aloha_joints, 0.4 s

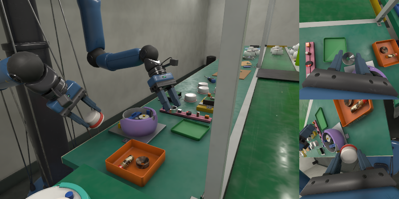R joints 3 -20 124 36 -91 -165, 352 -96 123, 20 58 -79, -16 -78 -61, 49. L joints -5 -6 108 13 -65 163, 530 135 110, 59 -25 -77, -35 -94 3, 39. Torso joints 698. Base. Camera 798 -455 383, -49 79 -36, 85 52 -2
[-0.079, -0.097, 1.892, 0.225, -1.137, 2.847, 0.42, 0.044, -0.354, 2.166, 0.630, -1.585, -2.874, 0.52, 0.698, 0.000, 0.000, 0.000]

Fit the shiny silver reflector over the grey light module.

[-0.229, -0.253, 2.059, 0.188, -1.138, 2.855, 0.40, 0.044, -0.354, 2.166, 0.630, -1.585, -2.874, 0.44, 0.698, 0.000, 0.000, 0.000]
